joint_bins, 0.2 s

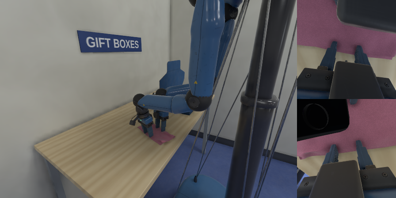R joints -45 3 82 2 -82 -26, 344 59 14, 2 5 -100, 95 -33 0, 44. L joints -4 -6 92 12 -89 -106, 374 152 16, -7 -20 -98, -95 33 0, 44. Torso joints 798. Base. Camera -65 743 471, 56 -77 -31, -82 -57 -4

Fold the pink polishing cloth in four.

128 128 128 128 129 128 93 128 128 128 128 128 128 93 128 128 128 128
